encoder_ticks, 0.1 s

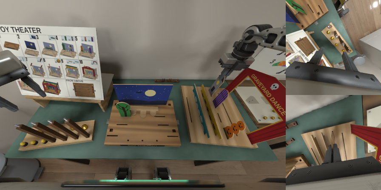R joints 95 52 -111 63 -79 76 15, 528 -416 155, 0 0 -100, -9 -100 0, 3. L joints 144 87 -127 132 -77 101 -89, 290 330 286, 0 0 -100, -71 70 0, 60. Torso joints 425. Base. Head 0 52. Camera 115 0 531, 61 0 -79, 0 -100 0
3129,2637,784,2769,1145,2918,2219,3,3687,3037,599,3553,1175,3193,1034,60,425,0,0,2048,2049,2640

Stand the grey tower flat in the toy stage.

3194,2651,759,2827,1155,2948,2213,0,3686,3038,598,3554,1173,3192,1034,60,426,0,0,2048,2048,2640
